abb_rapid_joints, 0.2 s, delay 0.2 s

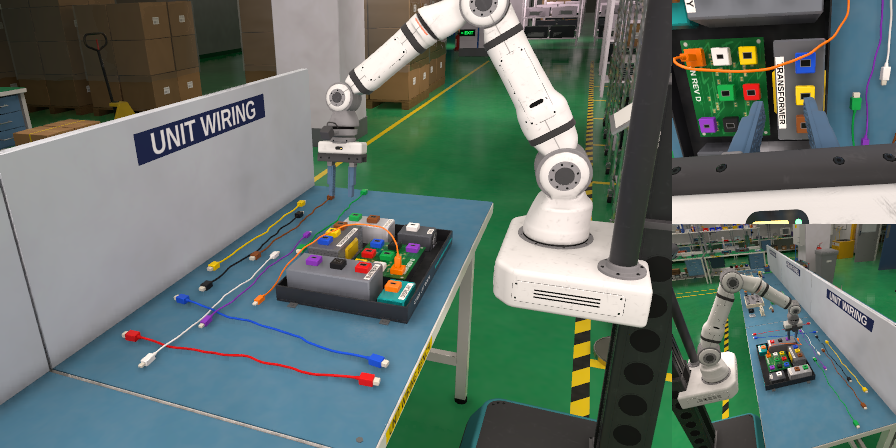R joints -8 23 106 15 52 85, 552 111 200, -2 20 -98, 100 6 -1, 38. Torso joints 495. Base. Camera 25 1320 636, 38 -85 -37, -92 -40 -4
MoveAbsJ [-7.7,22.5,106.0,14.6,52.0,85.4], vmax, fine, tool0;
g_MoveTo 37.9;
Set_torso [494.6];
Set_base [0.0,0.0,0.0];

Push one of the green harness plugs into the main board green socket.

MoveAbsJ [7.1,39.5,88.9,38.3,65.8,57.5], vmax, fine, tool0;
Set_base [0.1,0.0,0.0];
